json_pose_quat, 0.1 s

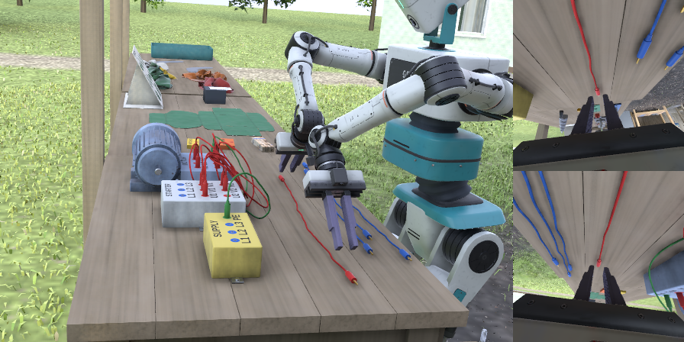R 395 -192 879, -9 -71 -70, 99 -13 0, 22. L 481 361 880, 7 72 -69, -100 10 0, 23. Base. Camera 1062 1375 1369, -33 -90 -29, -94 32 7
{"right": {"position": [0.395, -0.192, 0.879], "rotation": [0.257, 0.693, 0.607, -0.292], "gripper": 0.022}, "left": {"position": [0.481, 0.361, 0.880], "rotation": [0.291, -0.618, 0.681, 0.263], "gripper": 0.023}, "base": [0.000, 0.000, 0.000]}

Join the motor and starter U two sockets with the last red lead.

{"right": {"position": [0.393, -0.219, 0.855], "rotation": [0.256, 0.693, 0.607, -0.292]}, "left": {"position": [0.487, 0.387, 0.855], "rotation": [0.285, -0.622, 0.680, 0.264]}}
